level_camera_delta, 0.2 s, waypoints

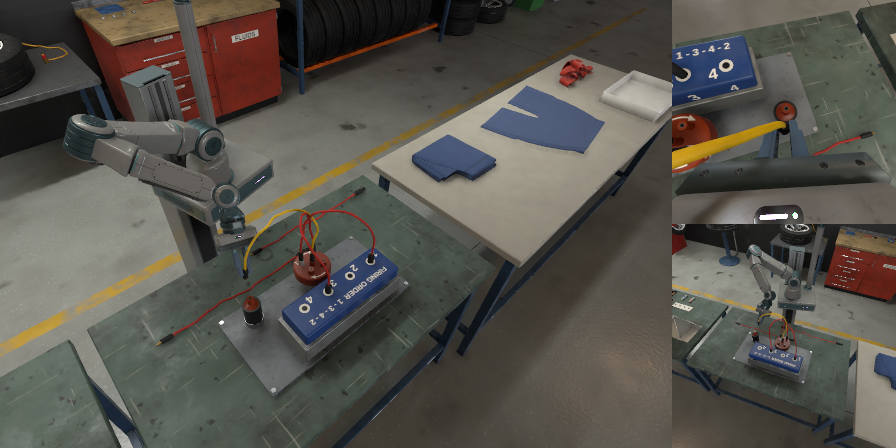R -231 912 696, 21 83 -52, -86 -9 -49, 14. Base. Camera 1117, 3 71 70, 100 -4 0

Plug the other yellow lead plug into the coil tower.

R507502468501505491486 B500500499
